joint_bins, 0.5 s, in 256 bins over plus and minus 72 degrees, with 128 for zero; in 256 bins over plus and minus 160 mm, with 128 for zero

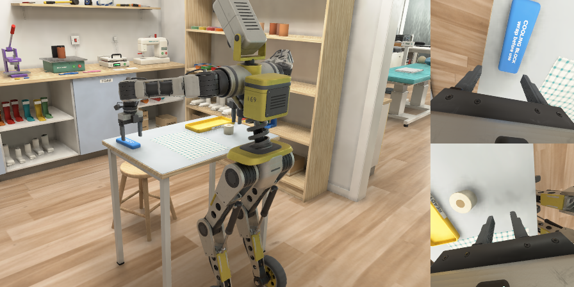R joints 105 57 -124 135 -100 69 -12, 299 -204 106, 0 0 -100, -100 1 0, 35. L joints 81 47 -97 78 -93 76 -144, 510 301 68, -1 0 -100, 8 -100 0, 85. Torso joints 412. Base. Camera -1000 1110 651, 70 -63 -34, -66 -75 3

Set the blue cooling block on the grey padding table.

128 128 128 128 128 128 129 81 127 109 131 95 132 130 114 197 128 128 128 128
